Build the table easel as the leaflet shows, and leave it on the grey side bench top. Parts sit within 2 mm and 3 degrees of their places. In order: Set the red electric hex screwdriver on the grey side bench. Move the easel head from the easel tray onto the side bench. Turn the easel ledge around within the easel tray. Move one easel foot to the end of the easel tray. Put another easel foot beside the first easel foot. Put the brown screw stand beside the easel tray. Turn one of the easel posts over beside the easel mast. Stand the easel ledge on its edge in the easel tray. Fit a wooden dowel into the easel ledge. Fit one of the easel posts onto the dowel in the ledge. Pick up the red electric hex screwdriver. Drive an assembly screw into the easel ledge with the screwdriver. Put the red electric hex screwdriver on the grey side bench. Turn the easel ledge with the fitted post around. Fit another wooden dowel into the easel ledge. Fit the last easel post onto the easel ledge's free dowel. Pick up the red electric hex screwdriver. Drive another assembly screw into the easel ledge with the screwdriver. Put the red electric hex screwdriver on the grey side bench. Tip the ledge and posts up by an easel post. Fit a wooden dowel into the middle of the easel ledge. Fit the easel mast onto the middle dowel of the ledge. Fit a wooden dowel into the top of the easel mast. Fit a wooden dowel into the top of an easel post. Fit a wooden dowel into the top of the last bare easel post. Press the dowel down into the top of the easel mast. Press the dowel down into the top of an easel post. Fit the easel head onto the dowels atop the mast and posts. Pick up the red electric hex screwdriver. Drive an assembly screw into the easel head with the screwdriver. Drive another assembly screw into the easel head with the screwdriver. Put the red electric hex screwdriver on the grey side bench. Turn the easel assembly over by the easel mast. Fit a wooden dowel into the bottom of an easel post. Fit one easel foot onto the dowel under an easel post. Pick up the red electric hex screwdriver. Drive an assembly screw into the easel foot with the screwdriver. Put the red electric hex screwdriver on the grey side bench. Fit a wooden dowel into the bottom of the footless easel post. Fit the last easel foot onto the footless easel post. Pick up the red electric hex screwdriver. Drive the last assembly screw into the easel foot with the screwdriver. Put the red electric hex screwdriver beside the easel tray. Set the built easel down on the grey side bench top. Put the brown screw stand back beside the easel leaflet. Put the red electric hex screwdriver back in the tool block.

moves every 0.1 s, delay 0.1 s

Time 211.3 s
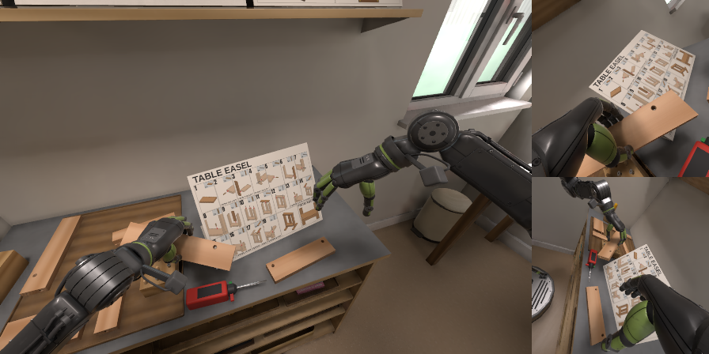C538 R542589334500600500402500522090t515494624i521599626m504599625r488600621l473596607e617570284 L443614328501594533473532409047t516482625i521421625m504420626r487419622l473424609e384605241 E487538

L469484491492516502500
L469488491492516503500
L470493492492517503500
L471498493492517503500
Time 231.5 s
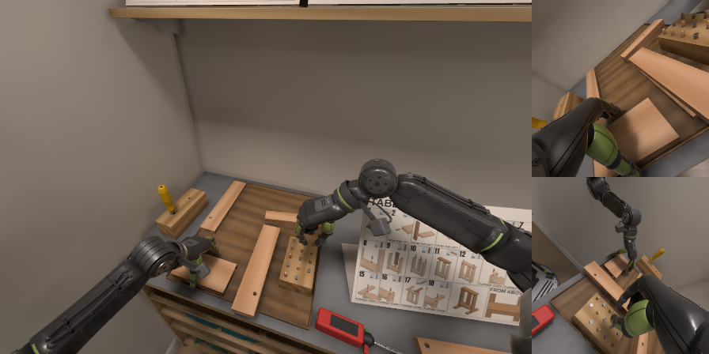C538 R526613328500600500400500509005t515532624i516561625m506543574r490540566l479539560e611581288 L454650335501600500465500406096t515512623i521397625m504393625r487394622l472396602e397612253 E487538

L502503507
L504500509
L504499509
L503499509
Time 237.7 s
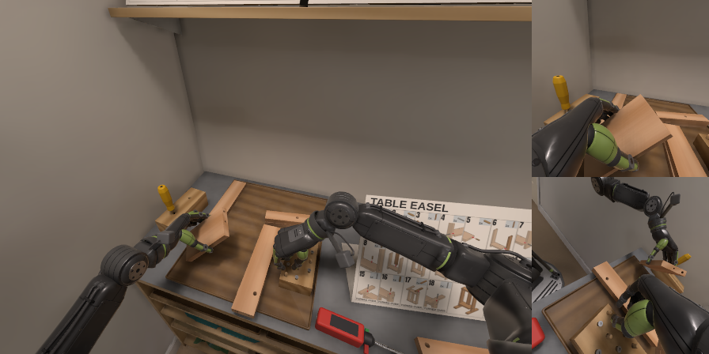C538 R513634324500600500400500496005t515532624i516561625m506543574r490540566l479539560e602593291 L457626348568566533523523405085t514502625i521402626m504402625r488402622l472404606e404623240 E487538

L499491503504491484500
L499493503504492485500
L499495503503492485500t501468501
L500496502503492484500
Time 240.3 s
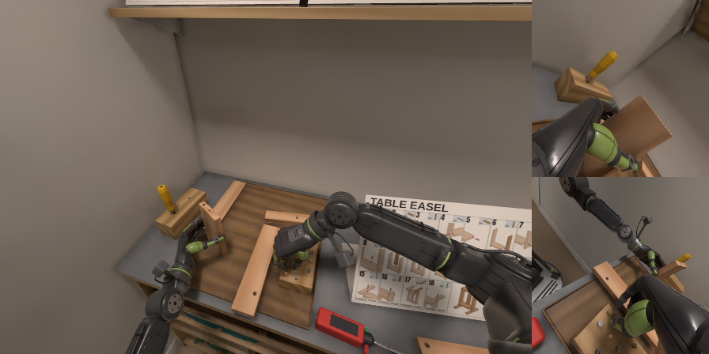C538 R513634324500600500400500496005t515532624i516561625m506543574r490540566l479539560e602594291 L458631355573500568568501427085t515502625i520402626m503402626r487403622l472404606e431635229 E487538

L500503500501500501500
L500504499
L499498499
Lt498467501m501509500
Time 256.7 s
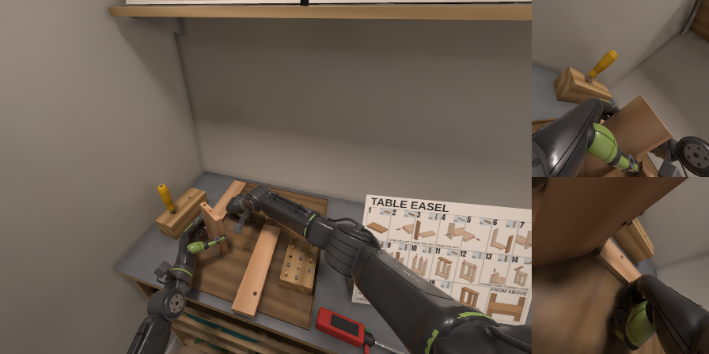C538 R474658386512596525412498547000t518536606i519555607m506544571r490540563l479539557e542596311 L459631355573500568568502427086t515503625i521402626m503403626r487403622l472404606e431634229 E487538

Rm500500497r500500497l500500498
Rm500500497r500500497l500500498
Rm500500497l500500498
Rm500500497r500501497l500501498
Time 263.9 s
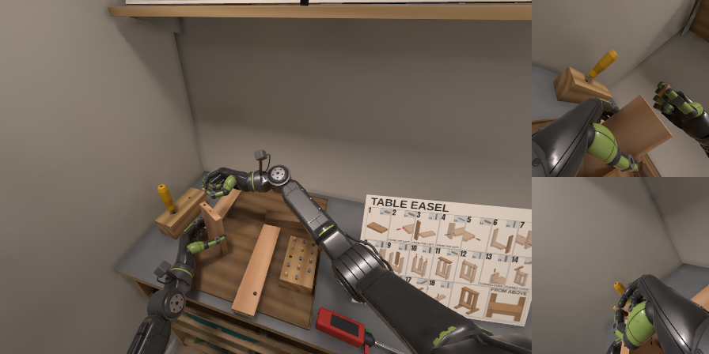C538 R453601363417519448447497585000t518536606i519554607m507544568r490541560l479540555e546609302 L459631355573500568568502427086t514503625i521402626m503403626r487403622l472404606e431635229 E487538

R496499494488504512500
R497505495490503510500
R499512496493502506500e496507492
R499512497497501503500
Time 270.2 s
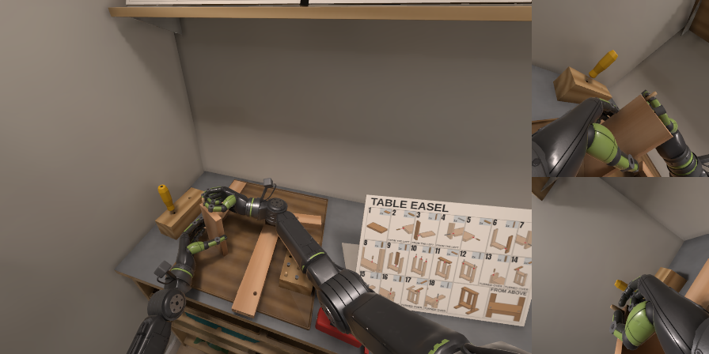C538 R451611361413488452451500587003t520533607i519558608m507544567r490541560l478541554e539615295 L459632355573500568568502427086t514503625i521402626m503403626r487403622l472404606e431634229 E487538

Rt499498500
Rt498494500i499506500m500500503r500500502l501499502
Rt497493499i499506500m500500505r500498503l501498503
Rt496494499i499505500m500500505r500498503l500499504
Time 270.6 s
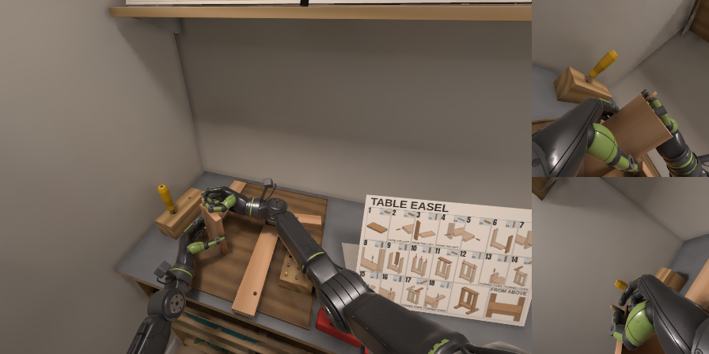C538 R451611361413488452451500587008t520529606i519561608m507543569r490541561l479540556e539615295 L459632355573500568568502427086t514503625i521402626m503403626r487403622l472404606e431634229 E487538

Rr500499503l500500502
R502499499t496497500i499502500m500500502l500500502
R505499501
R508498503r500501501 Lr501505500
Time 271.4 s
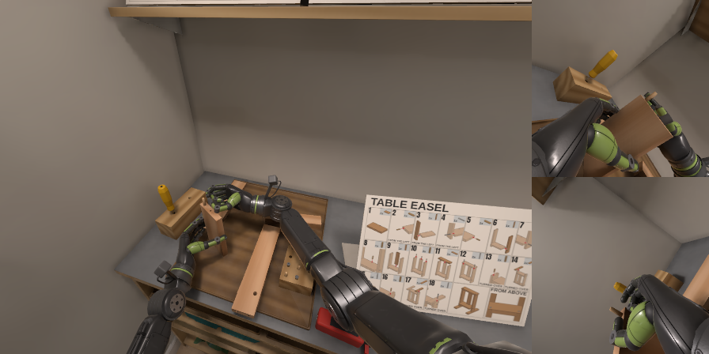C538 R456609363413488452451500587015t515524606i517566608m507543574r490540566l479539559e542614296 L459631355573500568568502427086t514503625i521402626m503402626r488403622l472404606e431634229 E487538

hold
R501498499t502503501
hold
hold
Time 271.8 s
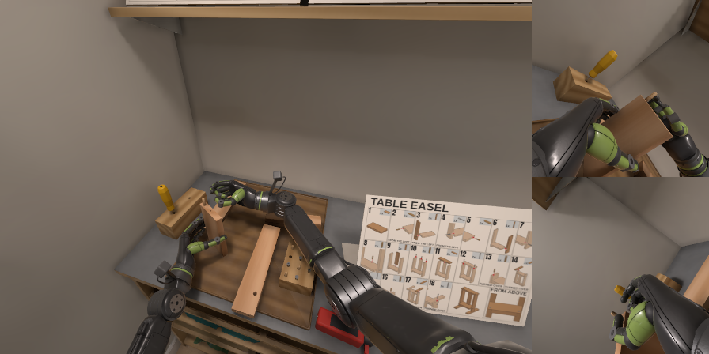C538 R458607364413488452451500587011t517528606i517566608m507543574r490540566l479539559e542614297 L459631355573500568568502427086t514503625i521402626m503403626r488403622l472404606e431634229 E487538

R500488499
R500477499501500500500
R500469499502500498500
R500465498504500495500
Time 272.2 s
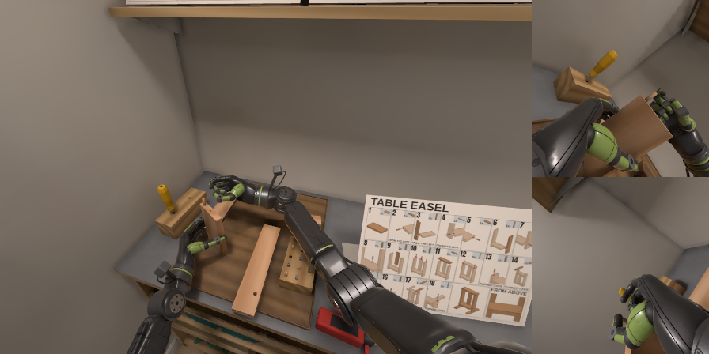C538 R458599364413489452451500587011t517528607i517566608m507543574r490540566l479539559e544613298 L459632355573500568568502427086t514503625i521402626m503403626r488403622l472404606e431634229 E487538

R500467498507499491500
R499475497509498488500
R498484496510498486500
R498491496511498485500 Lr500506501
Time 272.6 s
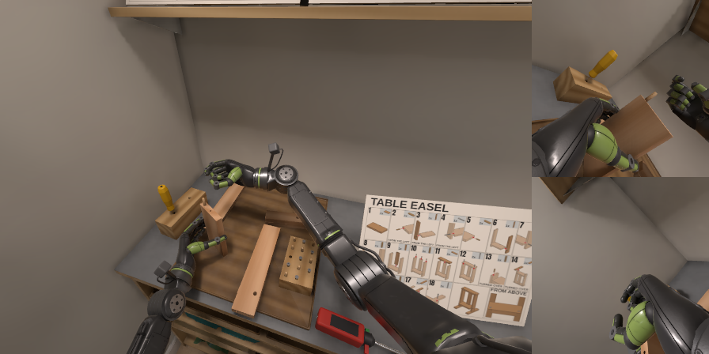C538 R457590363414511450449498586011t517528607i517566608m507543574r490540566l479539559e549607304 L459632355573500568568502427086t514503625i521402626m503403626r488403622l472404606e431634229 E487538

R498496496511498485500
R498499495511498485500e509483512
R498500495511498486500
R498500496511498486500
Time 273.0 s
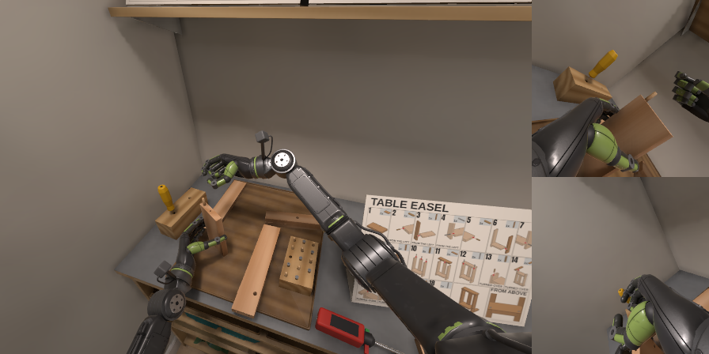C538 R456591362421538451446495584011t517528607i517566608m507543574r490540566l479539559e553601309 L459632355573500568568502427086t514503625i521402626m503403626r487403622l472404606e431634229 E487538

R497501496510499485500
R496500495511498485500
R497500494511498485500
R497500494511498485500
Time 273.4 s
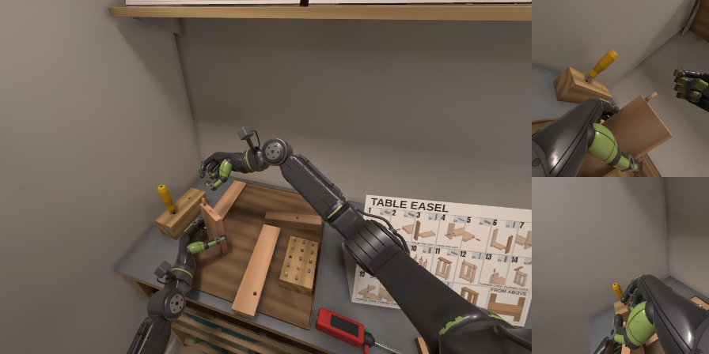C538 R455592360434562458443495582011t517528607i517566608m507543574r490540566l479539559e554594313 L459632355573500568568502427086t514503625i521402626m503403626r487403622l472404606e431634229 E487538

R497501495511498485500
R496501495510498485500
R496501495510498485500
R496501494511498486500
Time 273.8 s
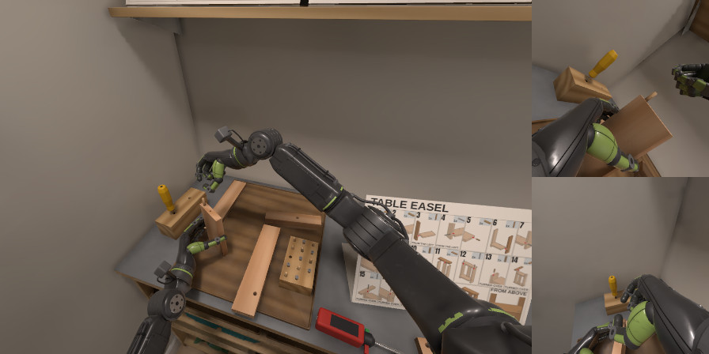C538 R454594359451581467439495579011t517528607i517566608m507543574r490540566l479539559e552587316 L459632355573500568568502427086t514503625i521402626m503403626r487403622l472404606e431634229 E487538

R496501494511498486500
R496501494511498485500
R496501494511498485500
R496502494510498485500
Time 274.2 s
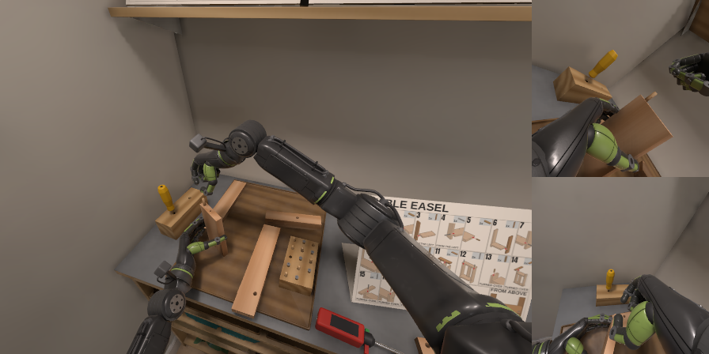C538 R453596358471594481436496577011t517528607i517566608m507543574r490540566l479539559e548581318 L459632355573500568568502427086t514503625i521402626m503403626r487403622l472404606e431634229 E487538

R495502494510498485500
R496502494511498486500
R497502494510498488500
R498501495507499490500
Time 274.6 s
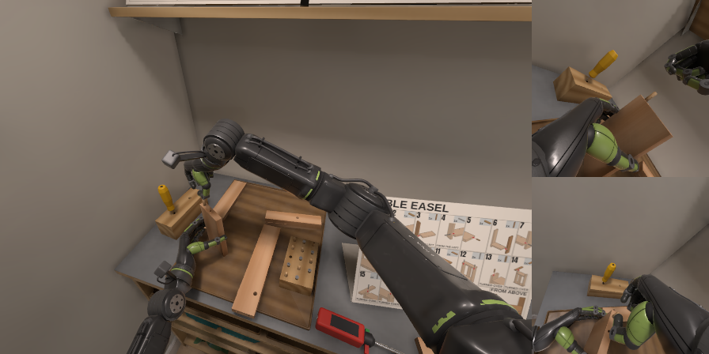C538 R452598356492600495434498575011t517528607i517566608m507543574r490540566l479539559e542576319 L459632355573500568568502427086t514503625i521402626m503403626r487403622l472404606e431634229 E487538

R499501497505500493500
R499500498503500496500e496493501
R500499498501499498500
hold
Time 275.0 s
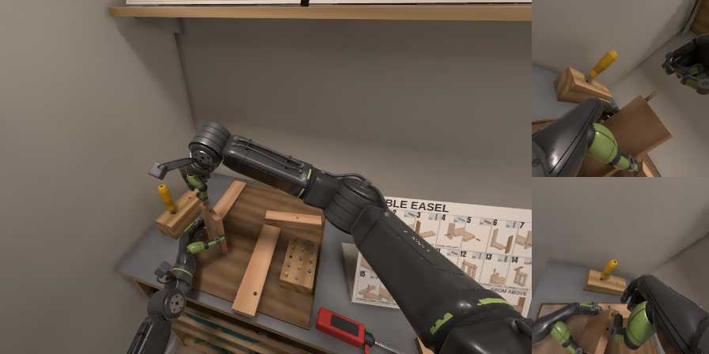C538 R452598356500600500433500574011t517528607i517566608m507543574r490540566l479539559e540573320 L459632355573500568568502427086t514503625i521402626m503403626r487403622l472404606e431634229 E487538

hold
R501499499
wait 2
Rt504502501i500502501m500500501
Rt524514502i498519508m499500514r500499507l500500502
Rt542531495i500544509m497529546r498506532l500499513
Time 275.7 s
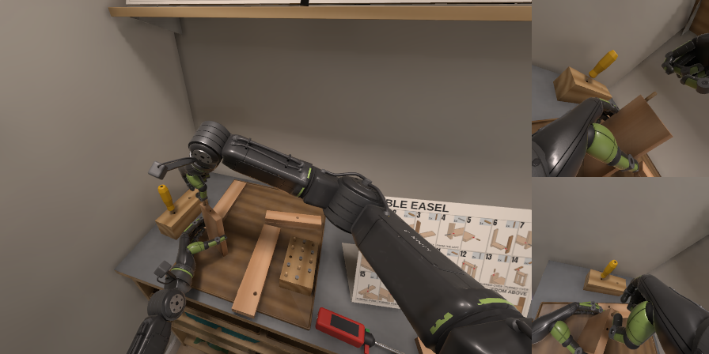C538 R452599356500600500433500574010t526532609i517572611m506543579r490540568l479539560e540573320 L459632355573500568568502427086t514503625i521402626m503403626r487403622l472404606e431634229 E487538

Rt542547482i504562495m497582543r494546553l493522540
Rt521554470i510554480m499600511r490596528l483565536
Rt496547469i509530481m501572484r493593496l479576511
Rt487528481i506511489m501529483r500549482l486554487
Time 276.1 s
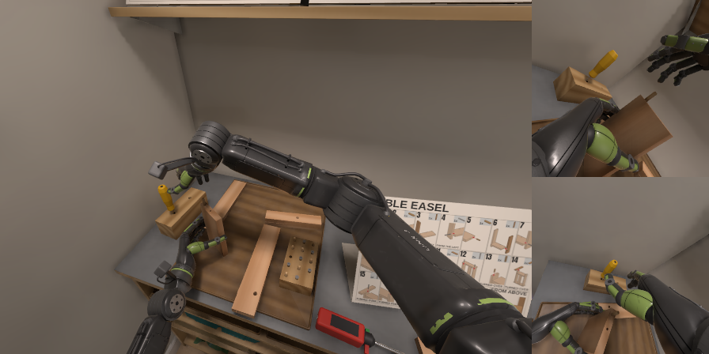C538 R452599356500600500433500574033t568593580i524640600m504642613r481628612l462598602e540573320 L459632355573500568568502427086t514503625i521402626m503403626r487403622l472404606e431634229 E487538

Rt493509493i502496504m500506495r502510492l496516491
Rt499495507i499455522m500475514r502493505l499504497
Rt499483517i495412504m501420512r504446517l503479512
Rt489473523i495414464m501398472r507406490l514438505
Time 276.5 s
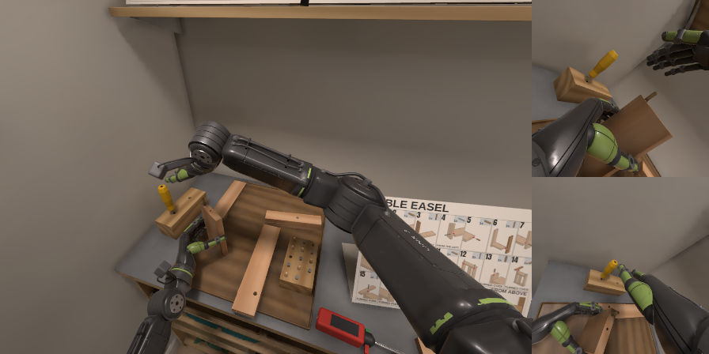C538 R452599356500600500433500574000t559596583i524589619m505611625r484620615l459611596e540573320 L459632355573500568568502427086t514503625i521402626m503403626r487403622l472404606e431634229 E487538

Rt477470521i497453447m501428444r507416450l519425472
Rt480480512i499488466r505459444l513450454
Rt489490504i499499489m500498481l507486464
Rt496496499i500500495m500500493l503500487
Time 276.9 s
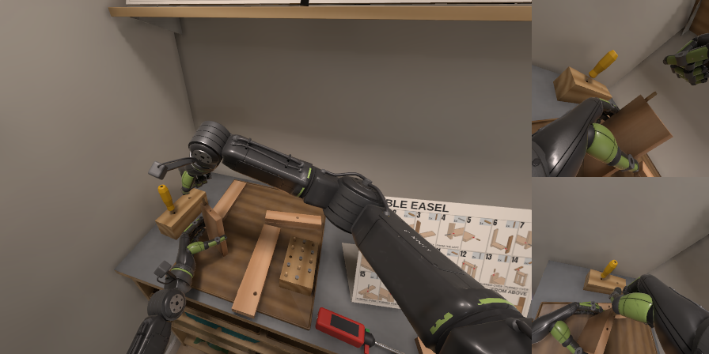C538 R452598356500600500433500574000t536567603i520541567m505539570r491536564l478536561e540573320 L459632355573500568568502427086t514503625i521402626m503403626r487403622l472404606e431634229 E487538

Rt499498500m500501494r500501495l501500494
R501504498r499502496l500501496
R500513498t499499500l500501497
R500521498t498500500
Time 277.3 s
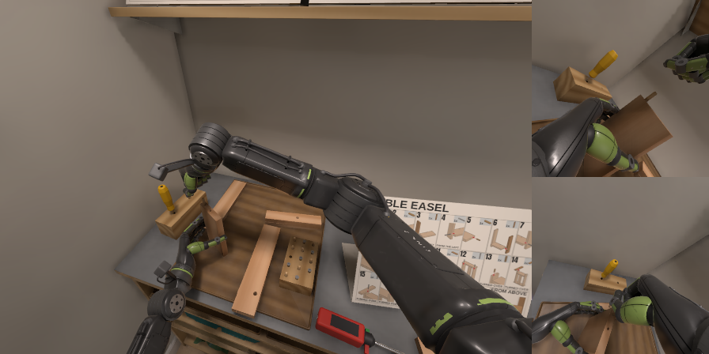C538 R452601355500600500433500574000t535565602i521542564m505540564r490538559l478537555e541575319 L459632355573500568568502427086t514503625i521402626m503403626r487403622l472404606e431634229 E487538

R500525497t499500499r500500499
R501524497
R501520498
R501515499
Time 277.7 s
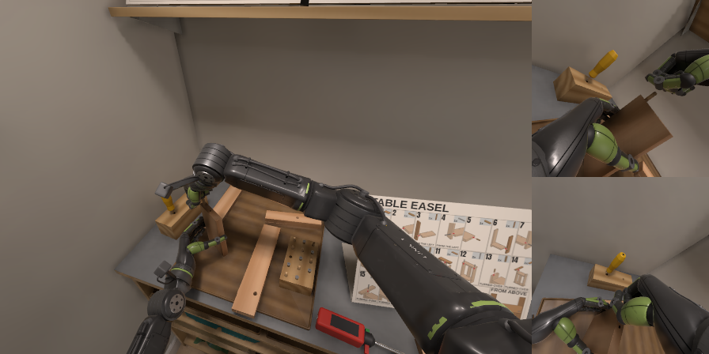C538 R452612355500600500433500574000t535565602i521542564m505540564r490538559l478537554e541580318 L459632355573500568568502427086t514503625i521402626m503403626r487403622l472404606e431634229 E487538

R501510499
R501507499
R502507498
R502509498500500499500
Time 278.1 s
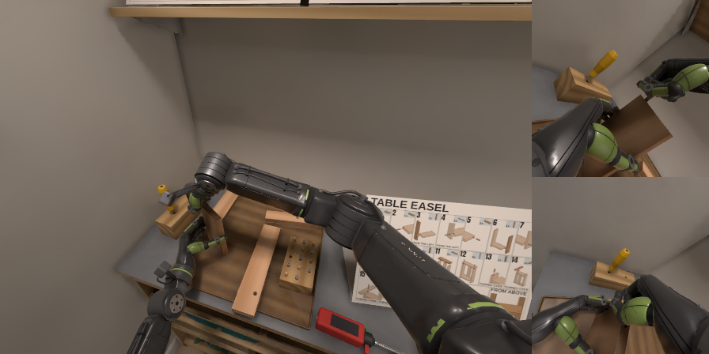C538 R451615355499600500433499574000t535565601i521542564m505540563r490538558l478537554e542582317 L459632355573500568568502427086t514503625i521402626m503402626r487403622l472404606e431634229 E487538

R502511498
R502512498r500500501
R503514498
R503516498
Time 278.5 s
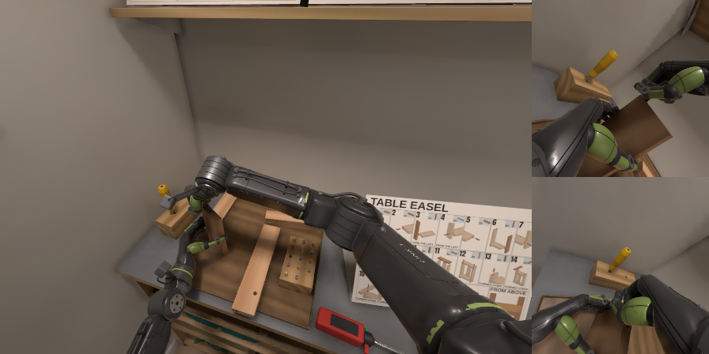C538 R451617355499600502433498574000t535565601i521542564m505540563r490538558l478537554e542584317 L459632356573500568568502427086t514503625i521402626m503403626r487403622l472404606e431634230 E487538

R503516497m500501501
R503515497m500501502
R502513497
Rm501500502
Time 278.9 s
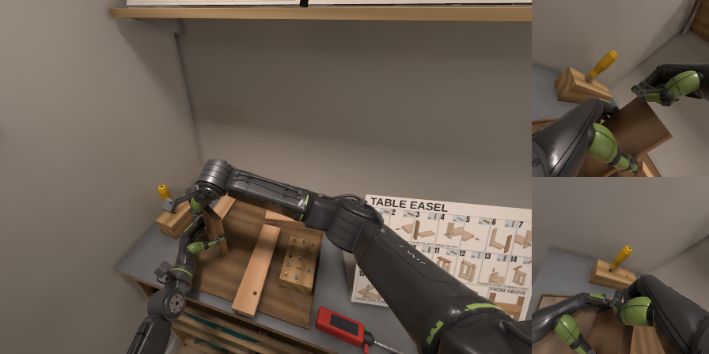C538 R451618356499600502433498574000t535565601i521542564m505541563r490538559l478537554e542584317 L458632356573500568568502427086t514503625i521402626m503403626r487403622l472404606e431634230 E487538

Rr499499500
hold
hold
R503509498
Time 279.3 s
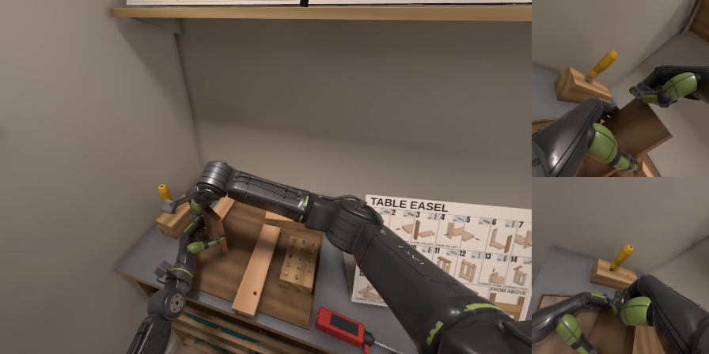C538 R451619355499600502433498574000t535565601i521542564m506540564r490538559l478537554e542585317 L458632356573500568568502427086t514503625i521402626m503403626r487403622l472404606e431635230 E487538

R503511498
R503512497
R504513497
R504515497
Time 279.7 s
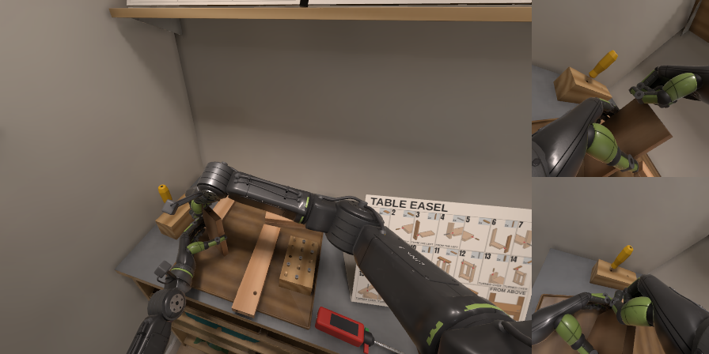C538 R451619355498600502433497574000t535565601i521542564m506540565r490537559l478537554e542585317 L458632356573500568568502427086t514503625i521402626m503403626r487403622l472404606e431634230 E487538

R504516497m500500499
R504518497
R505519497
R505520496
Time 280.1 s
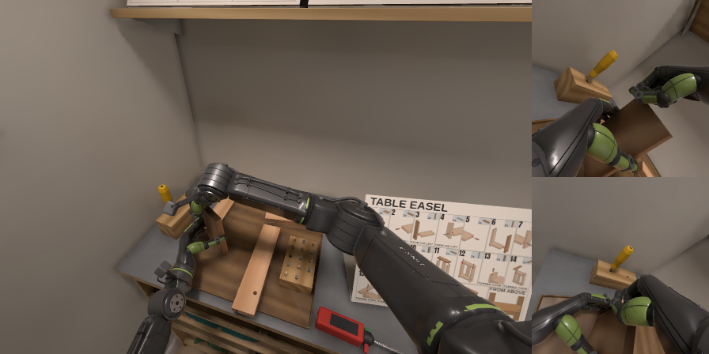C538 R451619356498600504433496574000t535565601i521542564m506540564r490537559l478537554e543586317 L458632356573500568568502427086t514503625i521402626m503403626r487403622l472404606e431635231 E487538

R506522496
R506523496
R506524496r500500499
R507526496
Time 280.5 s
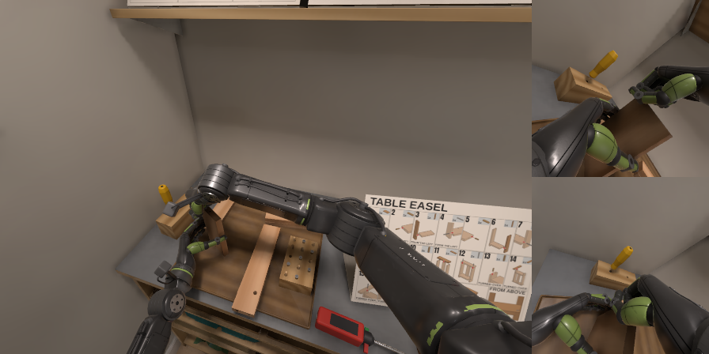C538 R451619356497600504433495574000t535565601i521542564m506540564r490537559l478537554e543586317 L458632356573500568568502427086t514503625i520402626m503403626r487403622l472404606e431635231 E487538

R507527495
R507529495
R507530495
R508531495
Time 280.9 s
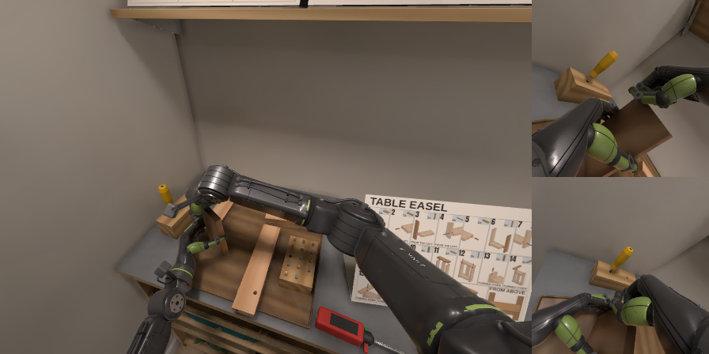C538 R451620356497600505433494574000t535565601i521542564m506540564r490538558l478537554e543586317 L458632356573500568568502427086t514503625i520402626m503402626r487403622l472404606e431635231 E487538

R509533496
R509534496
R509536495
R500501502500500500500 L500500502t504469501i500517502
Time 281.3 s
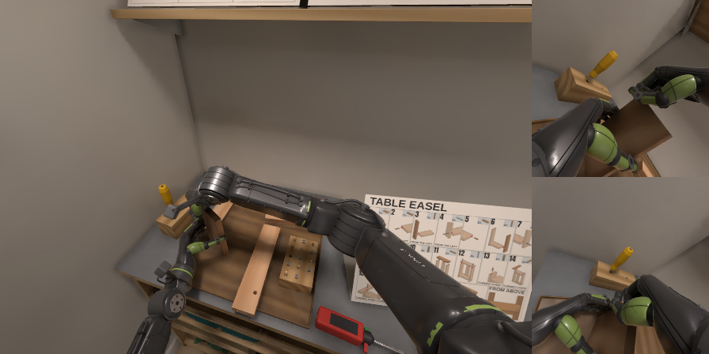C538 R451620356496600507433493573000t535565601i521542564m506540564r490538558l478537554e543587317 L458632356573499568568502427086t513503625i520402626m503402626r487403622l472404606e431635231 E487538

Rr500501500
hold
Rr499500500
Lt500468501m501509500
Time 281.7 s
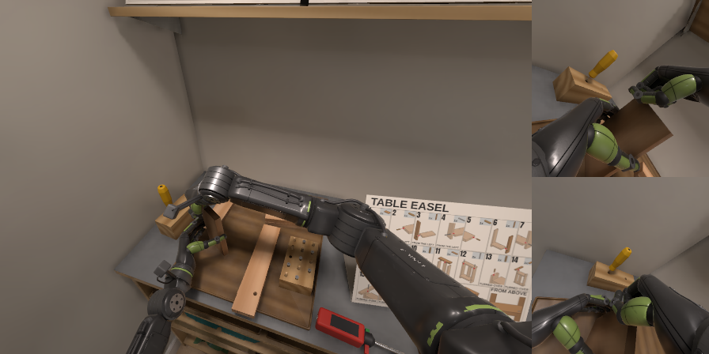C538 R451619355496600507432492573000t535565601i521542564m505540564r490538558l478537554e543587316 L458632356573500568568502427085t516503625i520402626m503403626r487403622l472404606e431634230 E487538

hold
hold
hold
hold
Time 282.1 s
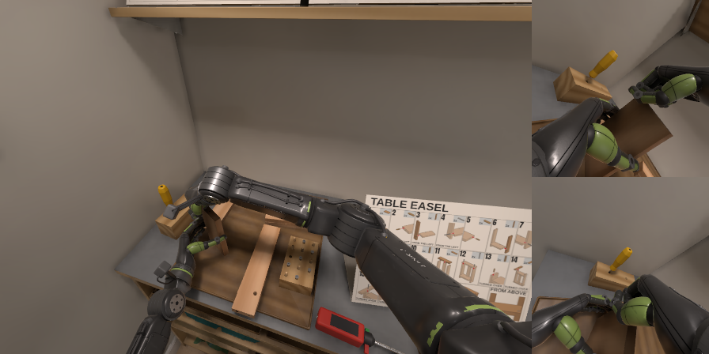C538 R451619355496600507432492573000t535565601i521542564m505540564r490538558l478537554e543587316 L458632356573500568568502427085t515503625i520402626m504403626r487403622l472404606e431634230 E487538

hold
hold
R501492499
R503483498
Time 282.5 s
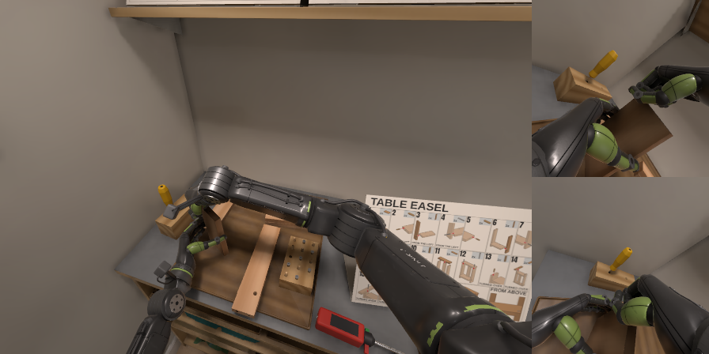C538 R451619355496600506433493574000t535565601i521542564m505540564r490538559l478537554e543586316 L458631356573499568568502427085t515503625i521402626m504403626r488403622l472404606e431634230 E487538

R508477493500497500500r500499500
R517478487499494501500
R530490480498491501500 L501499498
R538500475498489500500
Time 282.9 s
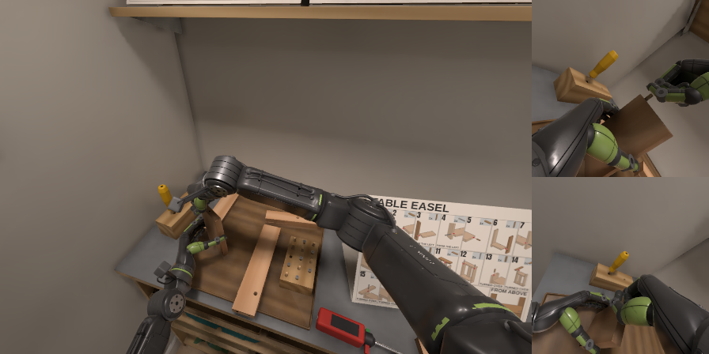C538 R458612350495600504427493568000t535565601i521542564m506540564r490537559l478537554e552585317 L458632355573500568568502427085t515503625i521402626m504403626r487403622l472404606e431634229 E487538

R541506472498487500500r500501500
R540511471497486500500e547506490
R536519472497486500500 Lt500469501
R533526474497486500500
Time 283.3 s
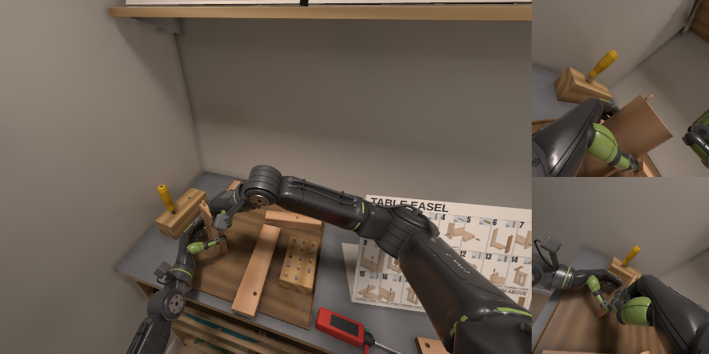C538 R475617338494600501415495552000t535565601i521542564m506540564r490538559l478537554e572589312 L458632355573500568568502427085t515503625i521402626m504403626r487403622l472404606e430634229 E487538

R530530476497487500500
R526532478497488500500
R521529481497490500500
R516523485498492501500
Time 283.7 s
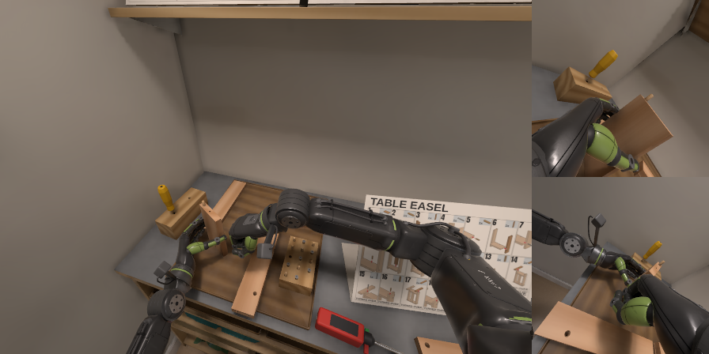C538 R486630329494600496407496536000t535565601i521542564m506540564r490538559l478537554e585593304 L458632355573500568568502427085t515503625i521402626m504403626r487403622l472404606e430634230 E487538

R512517489499494500500
R509513492499496500500
R505508495499497500500
R503504497
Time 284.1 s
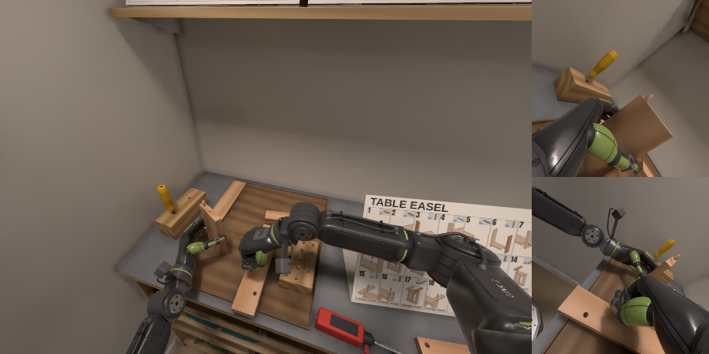C538 R490637325494600494405496530000t535565601i521542564m506540564r490538559l478537554e589594301 L458632355573500568568502427085t515503625i521402626m504403626r487403622l472404606e430634230 E487538

R501501498500499500500
hold
L500499499
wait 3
R499499499
hold
hold
